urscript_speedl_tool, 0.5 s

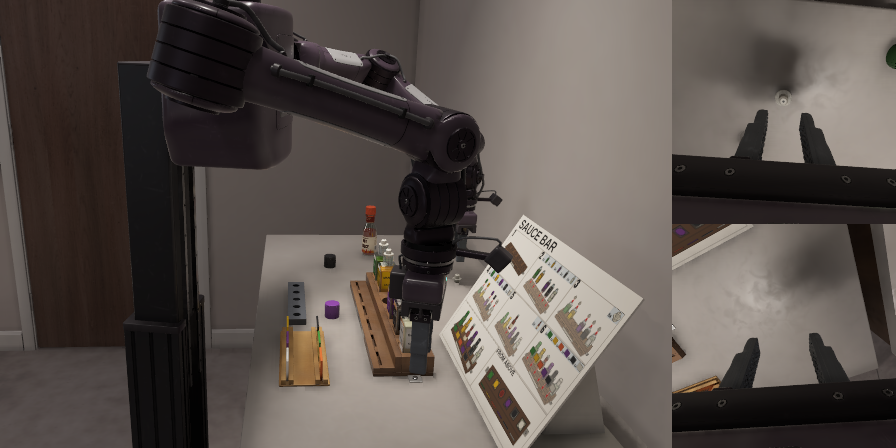R 122 374 706, 0 100 0, -25 0 -97, 50. L 326 485 1446, -1 100 -1, 7 -1 -100, 32. Base. Camera 1432, 1 27 96, 100 -3 0

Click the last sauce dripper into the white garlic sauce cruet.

speedl(in_tool([0.000, 0.000, 0.000, 0.00, 0.00, 0.00]), a=5) # right
rq_move(138) # right
speedl(in_tool([0.003, -0.008, 0.012, 0.00, 0.00, 0.00]), a=5) # left
rq_move(180) # left
set_base([0.000, 0.000, 0.000])
